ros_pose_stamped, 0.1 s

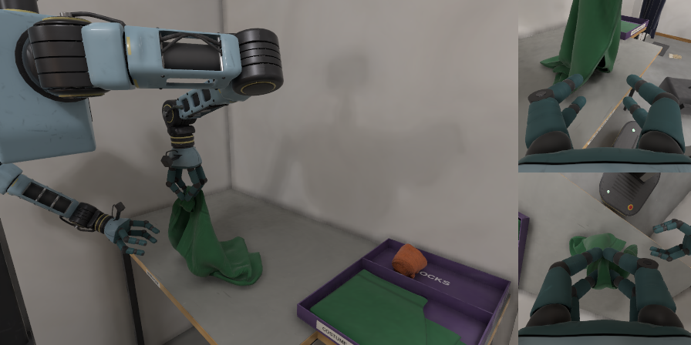R 331 -53 299, 0 0 -100, -50 87 0, 0, tips 19 -10 128, 19 5 128, -19 9 129, -19 -10 129. L 267 108 121, 56 -75 -35, -80 -60 0, 58, tips 18 37 131, 19 -37 131, -19 -36 131, -19 37 131. Base. Camera -54 -747 574, 66 70 -27, 72 -69 -3
right_pose: {position: {x: 0.3313, y: -0.0535, z: 0.2993}, orientation: {x: -0.257, y: 0.966, z: 0.002, w: 0.001}}
right_gripper: {position: 0.0000}
right_thumb: {thumb_x: 0.0187, thumb_y: -0.0098, thumb_z: 0.1284}
right_index: {index_x: 0.0186, index_y: 0.0053, index_z: 0.1275}
right_middle: {middle_x: -0.0186, middle_y: 0.0085, middle_z: 0.1291}
right_ring: {ring_x: -0.0186, ring_y: -0.0101, ring_z: 0.1295}
left_pose: {position: {x: 0.2665, y: 0.1076, z: 0.1213}, orientation: {x: 0.733, y: -0.370, z: 0.510, w: 0.255}}
left_gripper: {position: 0.0580}
left_thumb: {thumb_x: 0.0184, thumb_y: 0.0373, thumb_z: 0.1312}
left_index: {index_x: 0.0186, index_y: -0.0369, index_z: 0.1312}
left_middle: {middle_x: -0.0186, middle_y: -0.0364, middle_z: 0.1312}
left_ring: {ring_x: -0.0186, ring_y: 0.0365, ring_z: 0.1311}
base: {forward: 0.0000, left: 0.0000, turn_left: 0.000}

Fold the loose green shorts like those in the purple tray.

right_pose: {position: {x: 0.3260, y: -0.0744, z: 0.3009}, orientation: {x: -0.256, y: 0.967, z: 0.000, w: 0.001}}
right_gripper: {position: 0.0005}
right_thumb: {thumb_x: 0.0185, thumb_y: 0.0029, thumb_z: 0.1224}
right_index: {index_x: 0.0186, index_y: -0.0133, index_z: 0.1166}
right_middle: {middle_x: -0.0186, middle_y: -0.0145, middle_z: 0.1158}
right_ring: {ring_x: -0.0186, ring_y: 0.0135, ring_z: 0.1163}
left_pose: {position: {x: 0.2616, y: 0.0929, z: 0.1172}, orientation: {x: 0.729, y: -0.359, z: 0.523, w: 0.257}}
left_gripper: {position: 0.0559}
left_thumb: {thumb_x: 0.0184, thumb_y: 0.0370, thumb_z: 0.1312}
left_index: {index_x: 0.0186, index_y: -0.0349, index_z: 0.1312}
left_middle: {middle_x: -0.0186, middle_y: -0.0344, middle_z: 0.1312}
left_ring: {ring_x: -0.0186, ring_y: 0.0345, ring_z: 0.1311}
base: {forward: 0.0001, left: -0.0001, turn_left: 0.000}
